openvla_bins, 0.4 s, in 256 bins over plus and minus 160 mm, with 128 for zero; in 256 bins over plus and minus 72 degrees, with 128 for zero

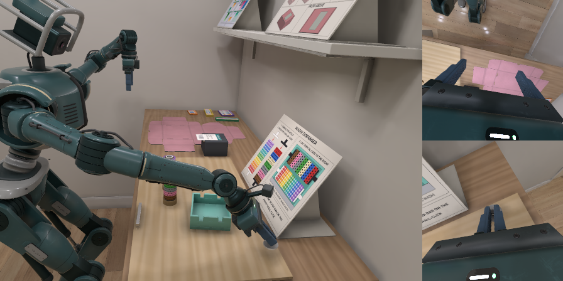R 158 259 811, 63 74 24, -6 35 -94, 8. L -371 -252 1399, -7 93 36, -16 -36 92, 110. Base. Camera 581, 7 -93 -36

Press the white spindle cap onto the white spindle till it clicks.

76 78 167 131 90 114 0 128 128 128 128 128 128 255 128 128 128
